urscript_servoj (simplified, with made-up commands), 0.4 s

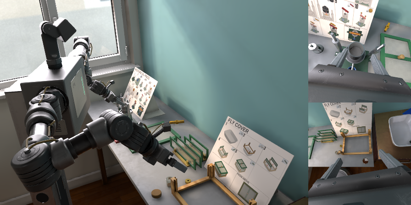R joints 89 80 -76 116 -60 4 -86, 523 -414 383, 55 38 -74, 57 -82 0, 110. L joints 29 102 -121 123 51 -27 -95, 228 622 161, 65 28 -70, 39 -92 0, 70. Torso joints 855. Base. Camera 498 -1289 1002, -2 91 -41, 100 -1 -7
right: servoj([1.5508, 1.4009, -1.3237, 2.0252, -1.0442, 0.0693, -1.4981])
right: rq_move(0)
left: servoj([0.5072, 1.7868, -2.1093, 2.1481, 0.8910, -0.4682, -1.6638])
left: rq_move(92)
set_torso([0.855])
set_base([0.000, 0.000, 0.0000])

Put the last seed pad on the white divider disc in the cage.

right: servoj([1.5497, 1.4039, -1.3240, 2.0244, -1.0421, 0.0714, -1.5008])
left: servoj([0.4527, 1.5647, -2.2536, 2.1924, 1.1901, -0.4562, -1.9916])
set_base([0.000, 0.000, 0.0002])
